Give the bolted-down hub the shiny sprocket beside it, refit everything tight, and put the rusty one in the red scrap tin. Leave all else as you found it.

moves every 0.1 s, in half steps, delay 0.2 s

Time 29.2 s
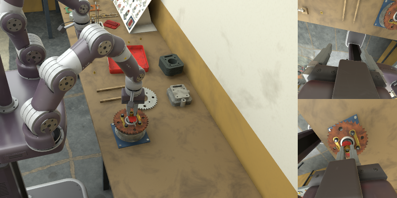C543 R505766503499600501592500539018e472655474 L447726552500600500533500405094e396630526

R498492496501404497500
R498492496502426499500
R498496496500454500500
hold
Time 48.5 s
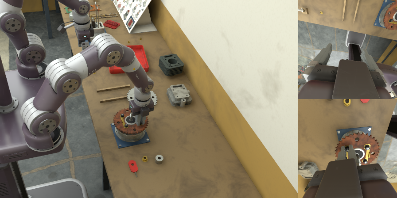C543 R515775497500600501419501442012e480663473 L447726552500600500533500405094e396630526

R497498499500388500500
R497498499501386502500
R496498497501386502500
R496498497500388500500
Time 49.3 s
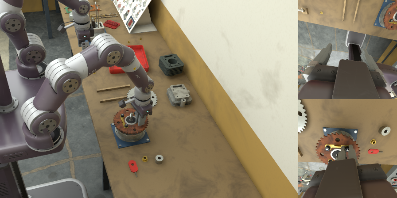C543 R515775497500600500570500429012e480663473 L447726552500600500533500405094e396630526

R496498497500388500500
R498498496500386500500
R498498496500386500500
R498498496500388500500
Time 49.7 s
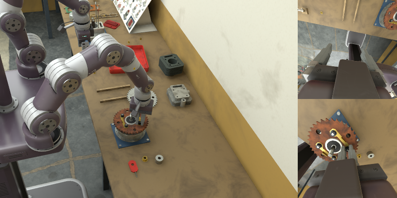C543 R515775498500600500600500507012e480663473 L447726552500600500533500405094e396630526

R498498496500386500500e505494504 Le501502502
R499498498500386500500
R499498498500388500500
R499498498500392500500
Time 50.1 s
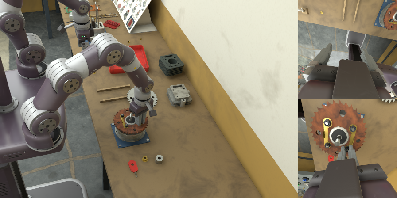C543 R515775497500600500560500580012e480662474 L447726552500600500533500405094e396630526

R499498498500412500500
R499498498502436499510
R499498498502464499506
hold
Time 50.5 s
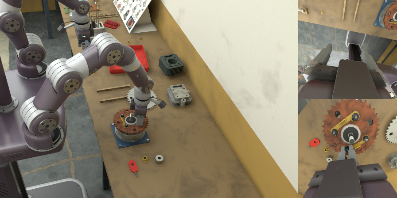C543 R515775497500600500497500600022e480662473 L447726552500600500532500405094e396630526

hold
R497496499
R497490499
R497486499500506500500
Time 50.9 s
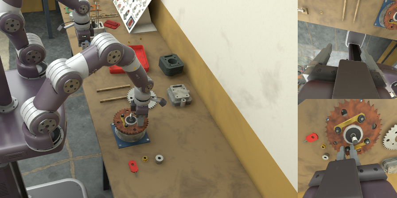C543 R515774497501600501492499600018e480662473 L447726552500600500533500405094e396630526

R499490498500530500500
R498494496500558500500
R499498498500584500500
R497498499498602501500
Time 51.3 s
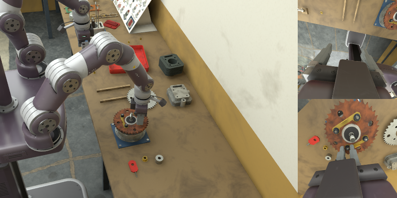C543 R515773497501600501523499597018e480661473 L447726552500600500533500405094e396630526

R497498499498610501500
R499498498500614500500
R499500498500614500500
R497498499500612500500
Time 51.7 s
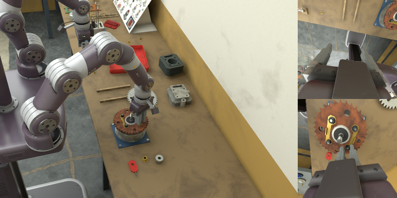C543 R515773497500600500582500557018e480661473 L447726552500600500533500405094e396630526

R497498499500612500500
R499498498499612498500
R499498498499614498500
R497498499500614500500
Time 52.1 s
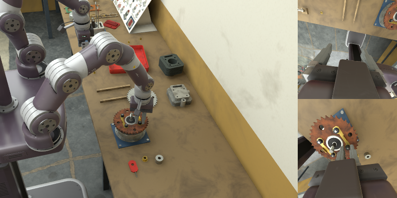C543 R515773497500600500597500475018e480661473 L447726552500600500533500405094e396630526

R497498499500612500500
R499498498500612500500
R499498498500612500500
R499498498500612500500
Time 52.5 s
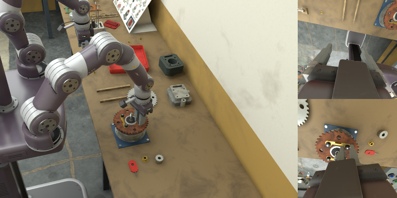C543 R515773497500600500535500406018e480661473 L447726552500600500533500405094e396630526

R497498499500614500500
R497498499500614500500
R497498499500612500500
R499498498499612498500
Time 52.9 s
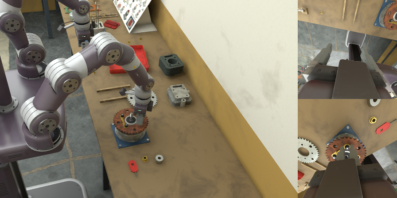C543 R515773497499600500461500408018e480661473 L447726552500600500533500405094e396630526

R499498498499612498500
R497500499502612499500
R497500499502612499500
R499498498500610500500
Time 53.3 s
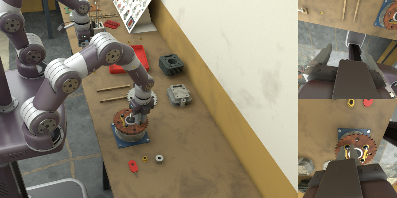C543 R515773497500600501405500469018e480661473 L447726552500600500533500405094e396630526

R499498498500594500500
R497500499500570500500
R497506499500538500500
R499510498
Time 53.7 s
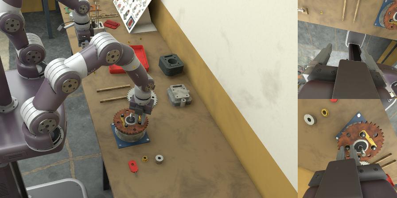C543 R515773497500600501409499541018e480661473 L447726552500600500533500405094e396630526

R499506498
hold
hold
R497498499499500498482
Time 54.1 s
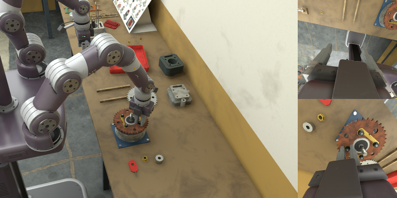C543 R515775497500600501410499543018e480662473 L447726552500600500533500405094e396630526

hold
R497500499500500500500
hold
R497500499500496500500
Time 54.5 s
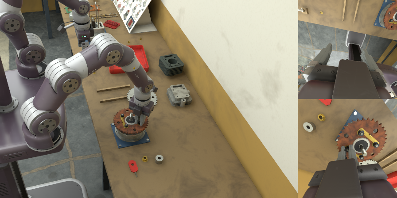C543 R515775497500600500410500543012e480662473 L447726552500600500532500405094e396630526

R497500499500474500500
R497500499500446500500
R497498499501416502500
R497498499501396502500
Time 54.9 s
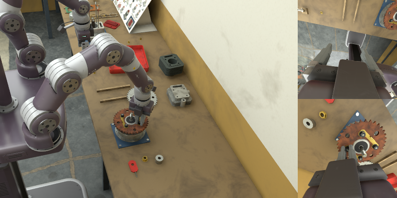C543 R515775497501600500403501523012e480662473 L447726552500600500532500405094e396630526

R497498499500388500500
R497498499502386499500
R497498499502386499500
R497500499500386500500
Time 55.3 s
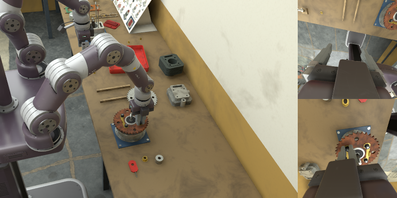C543 R515775497500600501417501444012e480662473 L447726552500600500532500405094e396630526

R497500499500386500500
R497500499500386500500
R497498499500386500500
R496498497500386500500
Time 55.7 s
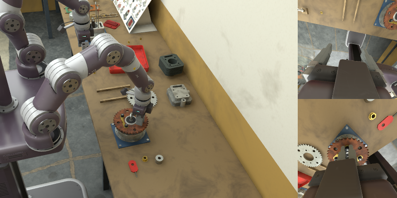C543 R515775497500600501489501401012e480662473 L447726552500600500533500405094e396630526

R496500497500386500500
R496500497500386500500
R496500497500386500500
R496500497500386500500
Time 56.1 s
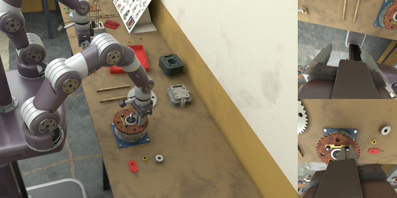C543 R515775498500600501569501427012e480662473 L447726552500600500533500405094e396630526

R496500497500386500500
R496500497500386500500
R496500497500386500500
R496500497500386500500
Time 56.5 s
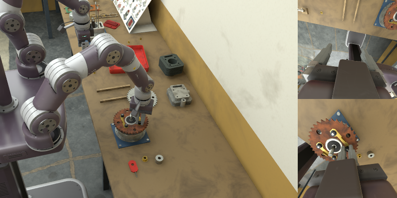C543 R515775498500600500599500516012e480662473 L447726552500600500533500405094e396630526

R496500497500386500500
R498500496500386500500
R498500496502386499500
R499500498502390499500
